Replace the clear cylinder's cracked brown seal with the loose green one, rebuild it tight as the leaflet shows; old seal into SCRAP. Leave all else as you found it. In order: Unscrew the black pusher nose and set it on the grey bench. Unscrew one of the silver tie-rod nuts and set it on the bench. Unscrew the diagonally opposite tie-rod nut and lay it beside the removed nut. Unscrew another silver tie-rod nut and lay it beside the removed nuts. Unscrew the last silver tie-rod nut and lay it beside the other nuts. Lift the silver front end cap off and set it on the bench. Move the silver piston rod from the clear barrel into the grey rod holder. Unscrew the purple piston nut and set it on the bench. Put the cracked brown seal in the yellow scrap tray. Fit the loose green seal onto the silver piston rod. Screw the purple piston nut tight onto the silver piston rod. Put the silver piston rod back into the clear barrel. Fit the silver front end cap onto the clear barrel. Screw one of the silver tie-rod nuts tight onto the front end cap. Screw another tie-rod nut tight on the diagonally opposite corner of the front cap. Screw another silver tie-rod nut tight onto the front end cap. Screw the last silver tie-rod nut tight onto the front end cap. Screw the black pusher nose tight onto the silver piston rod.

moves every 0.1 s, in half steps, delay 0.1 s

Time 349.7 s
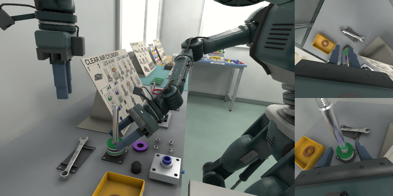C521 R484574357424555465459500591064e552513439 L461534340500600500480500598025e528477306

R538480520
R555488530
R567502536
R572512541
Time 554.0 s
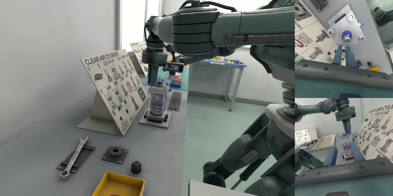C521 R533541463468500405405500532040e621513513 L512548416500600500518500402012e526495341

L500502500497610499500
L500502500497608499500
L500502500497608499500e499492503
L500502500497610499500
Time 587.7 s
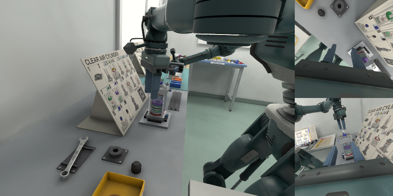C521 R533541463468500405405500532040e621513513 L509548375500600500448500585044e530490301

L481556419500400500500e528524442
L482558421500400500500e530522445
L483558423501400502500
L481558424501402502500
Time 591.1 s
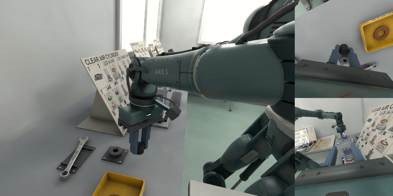C521 R527541445468500405405500532040e615520509 L504569352499600500436500423027e538500286

R478500439 L517408573500428500500e467468545
R487498464 L517408573502426499500e469470548
R496500484 L517408573502426499500e470472555
L518410575500426500500e470464562
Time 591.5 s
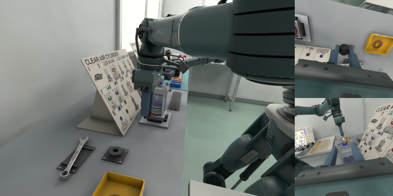C521 R523541433468500405405500532040e610523507 L508546370500600500493500400027e531493298

L519418581501424502500
L521428589503422501500
L522444595503422501500
L522466595501428502500
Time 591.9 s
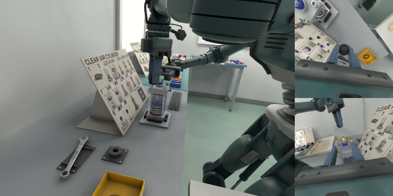C521 R523541433468500405405500532040e611523507 L513530389500600500549500413027e526486315

L522480600501430502500
L523492601503434501500
L521498598503438501500e504490591
L521500589503442501500e509488584
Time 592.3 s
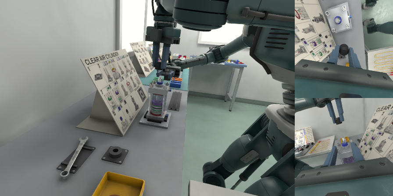C521 R523541434468500405405500532040e611523507 L518527411500600499585500447027e525483336

L515500565503458501500
L508500539503476501500
L502500517500488500500
L500500504500496500500
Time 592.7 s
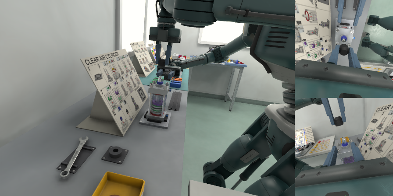C521 R523541433468500405405500532040e611523507 L521527421500600500595500468027e527483346

hold
hold
L502518499500496500500
L501536497500490500500
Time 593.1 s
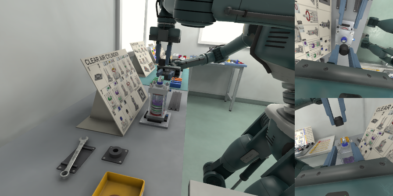C521 R523541433468500405405500532040e611523507 L521527421500600500595500468027e526483346

L499542498500488500500
L499540498500488500500
L499528498
L500516500
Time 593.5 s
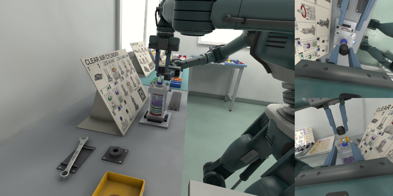C521 R523541434468500405405500532040e611523507 L521536420500600500597500477027e526488345

L500510500
L500508500
hold
hold
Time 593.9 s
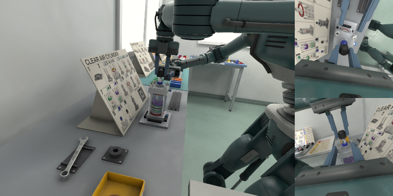C521 R523541434468500405405500532040e611523507 L521538421500600500597500477027e526489345

L499504498498544501500
L497504499498592501500e500496500
L497504499497608499500
L497504499497608499500
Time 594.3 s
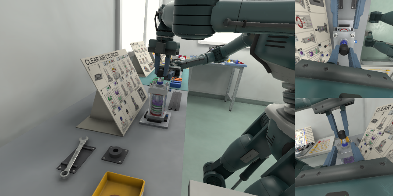C521 R523541433468500405405500532040e611522507 L521538421500600500571500430027e526488345

L498504501498610501500
L498504501498610501500e499492503
L498504501497610499500
L498504501497610499500
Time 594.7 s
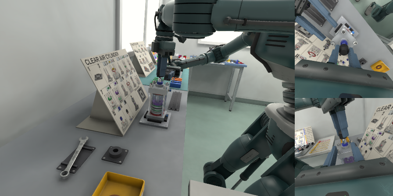C521 R523541433468500405405500532040e611523507 L520538421500600500506500400027e526487345

L498504501497608499500
L498504501497608499500e501498502
L499504503498610501500
L499504503498610501500
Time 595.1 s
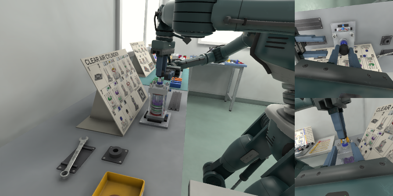C521 R523541433468500405405500532040e611523507 L520538421500600501431501428027e526487345

L501504502496610502500e500492504
L501504502496610502500
L501504502498608501500
L501504502498608501500
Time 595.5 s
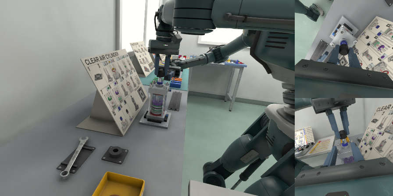C521 R523541433468500405405500532040e611523507 L521538421500600500401500513027e526487346

L501504502498610501500
L501504502498610501500e500496500
L503504501498610501500
L502504499497610499500
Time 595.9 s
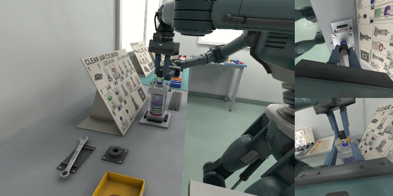C521 R523541433468500405405500532040e611523507 L521538421500600500434500575027e526486345

L502504499497610499500
L502504499497612499500e500498500
L502504499497610499500
L502504499497610499500
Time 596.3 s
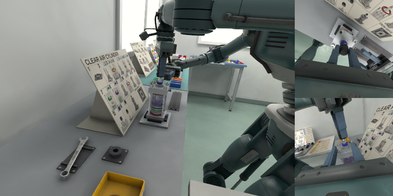C521 R523541433468500405405500532040e611523507 L521538421500600501512499599027e526486345

L501504497497610499500
L501504497497608499500e499494498
L499504498496610500500
R499500498 L499502498496604500500
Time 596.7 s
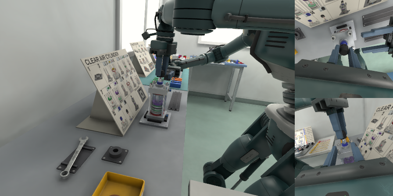C521 R523541434468500405405500532040e611523507 L521538421500600501582499558027e526486345

R494500485 L499498498498562501500
R490500469 L499492498498522501500
R488500461 L499488498
R486498457 L499484498
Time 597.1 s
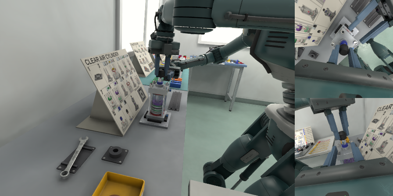C521 R522541429468500405405500532040e608525505 L521538421501600500597499522027e526486345

R486500457
R487502459
R489500467
R493500479
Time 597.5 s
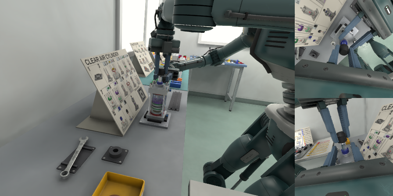C521 R519541420468500405405500532040e603527502 L521537421500600500597499522027e526485345

R497500490
hold
hold
R500500500500500500460
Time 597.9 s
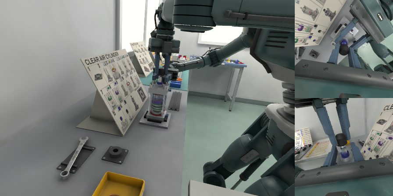C521 R518541418468500405405500532040e603528502 L521537421500600500597499522027e526485345

hold
hold
hold
hold
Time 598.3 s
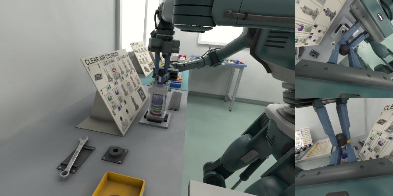C521 R518541418468500405405500532015e603528502 L521537421501600500597499523027e526485345

hold
L500498500498500501510
hold
R500500500
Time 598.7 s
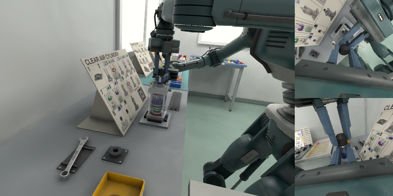C521 R518541418468500405405501532015e603528502 L520536420500600500597500523037e526485345

hold
L502500499501492502500
L500500500501450502500
L500500500501406502500e501496497
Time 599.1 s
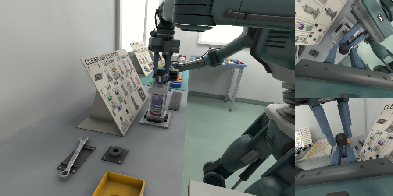C521 R518541418468500405405500532015e603528502 L520536420499600500592500538037e526485345

Re496496502 L501500502502386499500
L500500500503384501500
L500500500501384502500
L500500500501382502500
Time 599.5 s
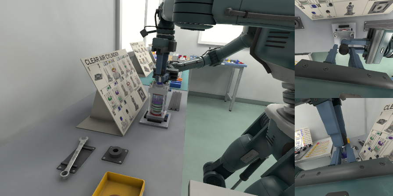C521 R518541418468500405405500532015e602527502 L520536421499600500519500598037e526485345

L500500500503382501500e500496500
L502502499503384501500
L500500500502384499500
L501500502502384499500
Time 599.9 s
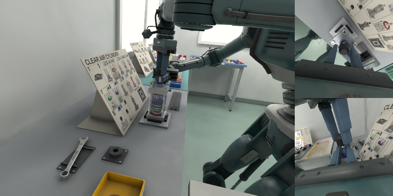C521 R518541418468500405405500532015e602527502 L520536421500600500444500583037e526485345

L500500500501382502500e500498504
L500500500501382502500
L500500500503384501500
L500500500503384501500e500500500
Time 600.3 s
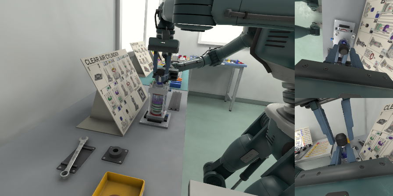C521 R518541418468500405405500532015e602527502 L520536421500600500400500508037e526485345

L500500500503384501500
L503500501503382501500e501494502
L502500499502382499500
L500498500502384499500
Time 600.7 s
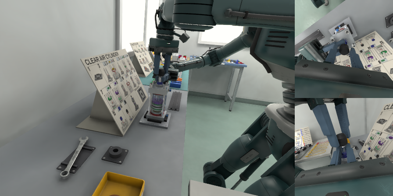C521 R518541418468500405405500532015e602527502 L521536421500600500431500427037e526485345

L500500500501384502500
L500502500501384502500e500500500
L500500500503382501500
L500500500503382501500
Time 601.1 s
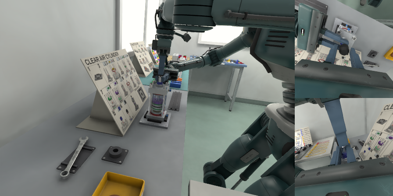C521 R518541418468500405405500532015e602527502 L520536421500600500524500403037e526485346

L500500500503384501500e498500501
L500500500503384501500
L500500500503382501500e498498501
L500500500502390499463
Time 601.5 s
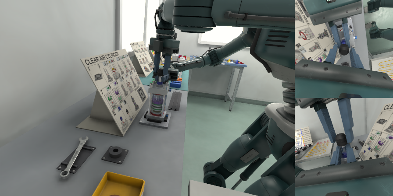C521 R518541418468500405405500532015e602527502 L520537421500600500586500448037e526485345

L500500500500432500500
hold
hold
L500500500500508500500
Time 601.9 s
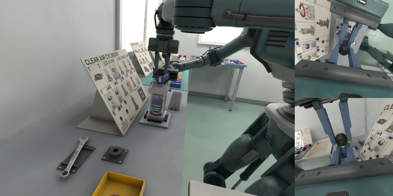C521 R518541418468500405405500532015e602527502 L520537421500600500597500475027e526486346

L500500500500550500500
L500500500500594500500e498496501
L500500500500612500500
L500500500497616499500
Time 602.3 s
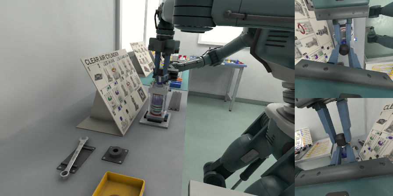C521 R518541418468500405405501532015e603527502 L520537421500600500567500426027e526485345

L500500500497616499500
L500500500497618499500e499496503
L500500500497618499500
L500500500497616499500
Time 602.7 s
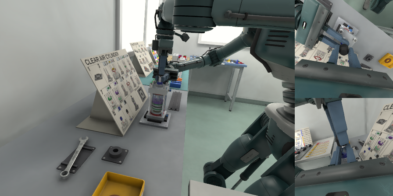C521 R518541418468500405405501532015e603527502 L520537421500600501484501401027e526485345

L500500500496616500500
Re498498501 L500500500496616500500e500492504
L500500500496618500500
L500500500498618501500
